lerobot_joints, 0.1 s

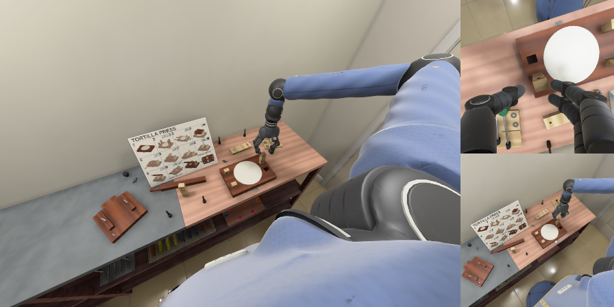R joints 102 76 -119 115 -74 0 63, 556 -532 1026, -6 6 -100, 43 90 3, 45, tips 0 -34 176, 15 33 178, -15 33 178. Torso joints 892. Base. Head -30 49. Camera 122 -49 1704, 57 -32 -75, -50 -87 0
{"j1.pos": 101.9, "j2.pos": 76.4, "j3.pos": -118.8, "j4.pos": 115.4, "j5.pos": -73.9, "j6.pos": -0.4, "j7.pos": 63.1, "grip.pos": 29, "thumb_x.pos": 0.0, "thumb_y.pos": -34.2, "thumb_z.pos": 176.2, "index_x.pos": 15.2, "index_y.pos": 33.1, "index_z.pos": 177.7, "middle_x.pos": -15.2, "middle_y.pos": 32.8, "middle_z.pos": 178.1, "t1.pos": 891.7, "forward.pos": 0.0, "left.pos": 0.0, "turn_left.pos": 0.0, "pan.pos": -29.8, "tilt.pos": 48.7}

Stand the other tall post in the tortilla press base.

{"j1.pos": 102.6, "j2.pos": 75.9, "j3.pos": -119.4, "j4.pos": 115.7, "j5.pos": -73.8, "j6.pos": -0.2, "j7.pos": 64.0, "grip.pos": 29, "thumb_x.pos": 0.0, "thumb_y.pos": -33.4, "thumb_z.pos": 176.3, "index_x.pos": 15.2, "index_y.pos": 31.6, "index_z.pos": 177.7, "middle_x.pos": -15.2, "middle_y.pos": 32.7, "middle_z.pos": 177.9, "t1.pos": 892.1, "forward.pos": 0.0, "left.pos": 0.0, "turn_left.pos": 0.0, "pan.pos": -29.8, "tilt.pos": 48.7}
